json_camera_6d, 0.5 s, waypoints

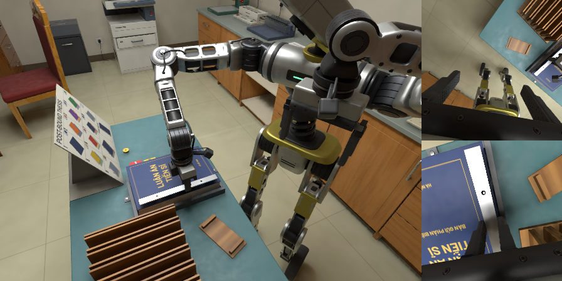R -84 152 863, 3 75 66, 41 59 -70, 21. L 201 9 495, -1 77 64, -77 -41 48, 110. Base. Camera 755, 1 -77 -64
{"right": {"position": [-0.084, 0.152, 0.863], "rotation": [0.911, -0.291, 0.292, 0.411, 0.588, -0.697], "gripper": 0.021}, "left": {"position": [0.201, 0.009, 0.495], "rotation": [-0.632, 0.492, -0.598, -0.775, -0.408, 0.483], "gripper": 0.110}, "base": [0.000, 0.000, 0.000]}

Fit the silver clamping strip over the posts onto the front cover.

{"right": {"position": [-0.084, 0.159, 0.869], "rotation": [0.911, -0.291, 0.293, 0.411, 0.588, -0.697], "gripper": 0.000}, "left": {"position": [0.201, 0.009, 0.495], "rotation": [-0.632, 0.492, -0.598, -0.775, -0.409, 0.483], "gripper": 0.110}, "base": [0.000, 0.000, 0.000]}
